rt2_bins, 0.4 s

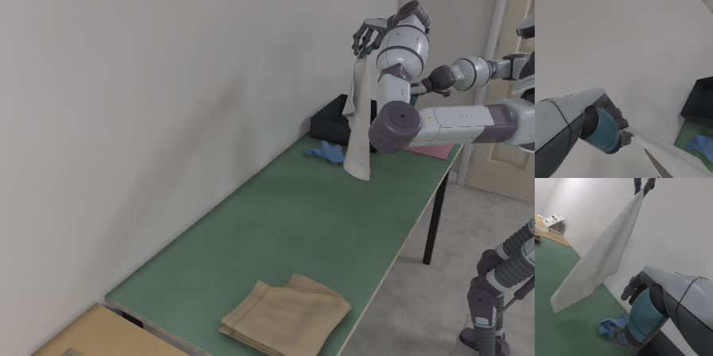R 600 -124 1073, 38 28 -88, 70 54 47, 60, tips 22 18 153, 30 99 155, 6 99 154. L 669 113 1394, 49 5 -87, -78 47 -42, 0, tips 22 -49 153, 30 -65 156, 5 -60 153. Base. Camera 35 1725 1905, 47 -71 -52, -84 -54 -2

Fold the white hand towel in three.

0 131 118 135 130 126 133 125 128 128 128 128 128 128 128 128 128 133 122 124 155 109 132 255 128 128 128 128 128 128 128 128 128 128 128 128
